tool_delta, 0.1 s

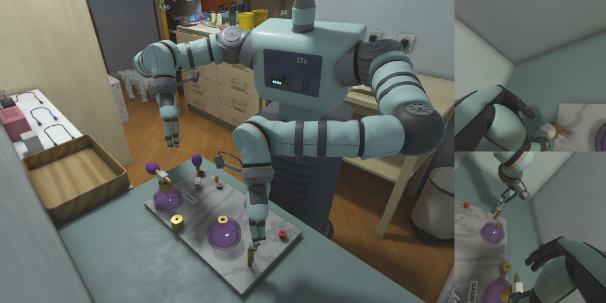R -150 369 609, 0 100 0, 8 0 -100, 44, tips 12 11 105, 18 67 105, 4 68 105. L 37 474 381, 0 100 0, -7 0 100, 19, tips 12 -17 105, 13 -61 106, 5 -37 62. Base. Camera 591, -2 57 82, 100 4 0

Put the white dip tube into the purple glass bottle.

R500500500500500500501t500500500i500500500m500500500 L501500514t500500500i500500500m500500500 B500500500
